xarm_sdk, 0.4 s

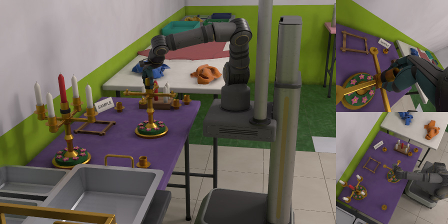R 400 200 938, 0 -1 -100, 64 -77 1, 30, tips 12 17 105, 20 61 105, 5 60 105. Camera -139 1783 1460, 26 -90 -36, -96 -27 -4
arm.set_servo_cartesian([400.2, 200.5, 937.7, 179.6, 0.4, 40.0])
arm.set_gripper_position(321)
arm.move_thumb(12.5, 17.4, 104.5)
arm.move_index(20.3, 61.0, 105.0)
arm.move_middle(4.7, 59.9, 105.2)

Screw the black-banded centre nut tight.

arm.set_servo_cartesian([401.2, 201.5, 937.7, 179.8, 0.5, 7.4])
arm.set_gripper_position(166)
arm.move_thumb(13.9, 24.3, 102.5)
arm.move_index(19.3, 57.7, 104.0)
arm.move_middle(4.7, 57.7, 104.1)
